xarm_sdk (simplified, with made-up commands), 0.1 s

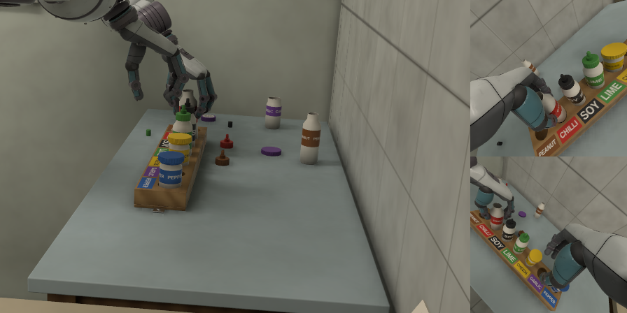R 577 70 218, 0 1 -100, 90 44 1, 46, tips 21 24 153, 34 91 155, 9 91 155. L 588 348 119, 3 1 -100, -100 7 -2, 39, tips 22 -27 153, 33 -88 154, 9 -86 154. Base. Camera 1040 -1432 554, -17 94 -29, 98 20 7
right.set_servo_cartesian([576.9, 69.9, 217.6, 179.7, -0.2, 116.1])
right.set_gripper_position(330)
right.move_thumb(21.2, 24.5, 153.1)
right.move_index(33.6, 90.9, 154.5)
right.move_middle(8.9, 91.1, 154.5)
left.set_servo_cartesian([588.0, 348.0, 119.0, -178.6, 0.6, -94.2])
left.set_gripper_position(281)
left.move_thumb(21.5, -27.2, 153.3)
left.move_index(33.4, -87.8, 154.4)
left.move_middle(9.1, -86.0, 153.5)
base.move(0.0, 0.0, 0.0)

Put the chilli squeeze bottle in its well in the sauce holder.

right.set_servo_cartesian([578.2, 70.5, 217.3, 179.7, -0.2, 116.1])
right.set_gripper_position(327)
right.move_thumb(21.4, 24.4, 153.1)
right.move_index(33.6, 90.4, 154.6)
right.move_middle(8.9, 91.1, 154.6)
left.set_servo_cartesian([589.4, 349.4, 108.1, -178.8, 0.6, -94.1])
left.set_gripper_position(183)
left.move_thumb(21.5, -28.7, 153.3)
left.move_index(33.4, -86.9, 154.4)
left.move_middle(9.1, -86.1, 153.5)
base.move(0.0, 0.1, 0.0)
